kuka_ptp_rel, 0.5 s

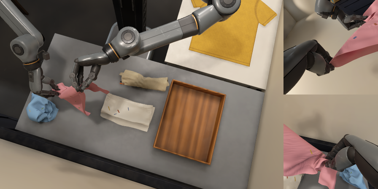R joints 76 60 -98 103 34 -28 113, 650 -65 282, 4 49 -87, 100 -8 0, 0, tips 16 35 125, 24 50 125, 6 50 126, -13 48 121. L joints 42 75 -52 122 -8 -15 9, 627 108 493, 97 -3 -23, 1 100 -10, 0, tips 14 -43 123, 24 -50 125, 6 -51 125, -13 -48 121. Torso joints 819. Base. Camera 721 349 1165, -19 -6 -98, -30 95 0

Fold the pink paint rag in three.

R: PTP_REL {A1 -0.93, A2 -0.69, A3 0.50, A4 -0.80, A5 -0.70, A6 0.06, A7 0.79}
L: PTP_REL {A1 2.48, A2 1.33, A3 -2.47, A4 -0.83, A5 -0.80, A6 3.34, A7 -3.60}
